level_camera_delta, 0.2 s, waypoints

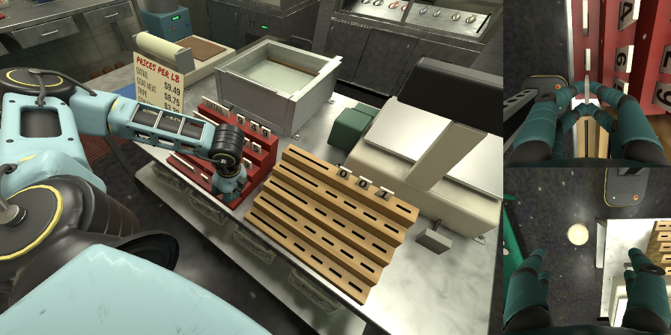R 533 262 -93, 0 100 0, -78 0 63, 112, tips 19 -66 131, 19 66 131, -19 66 131, -19 -66 131. L -61 536 359, -5 98 17, 63 -10 77, 0, tips 19 8 130, 19 -9 131, -19 -5 130, -19 5 130. Base. Head 39 50. Camera 602, 0 77 64, 100 0 0

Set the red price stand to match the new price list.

R500500500500500500500 L500500500500500500499t500488495i500520489m500517491r500484492 B500499500
